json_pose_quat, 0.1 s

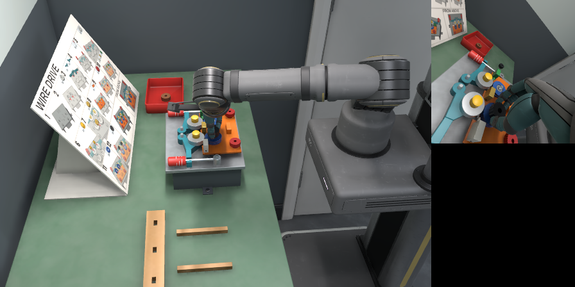R 449 44 940, 1 0 -100, -27 -96 0, 21, tips 12 23 104, 20 56 105, 4 56 105. Base. Camera 507 832 1583, -6 -75 -66, -100 8 0
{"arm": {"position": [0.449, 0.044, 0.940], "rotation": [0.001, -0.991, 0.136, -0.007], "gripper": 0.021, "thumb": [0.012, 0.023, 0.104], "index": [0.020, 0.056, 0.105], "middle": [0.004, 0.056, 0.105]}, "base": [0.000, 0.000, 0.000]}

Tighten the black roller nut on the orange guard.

{"arm": {"position": [0.448, 0.045, 0.940], "rotation": [-0.003, -0.968, 0.251, 0.001], "gripper": 0.006, "thumb": [0.016, 0.043, 0.097], "index": [0.018, 0.045, 0.102], "middle": [0.005, 0.048, 0.101]}}
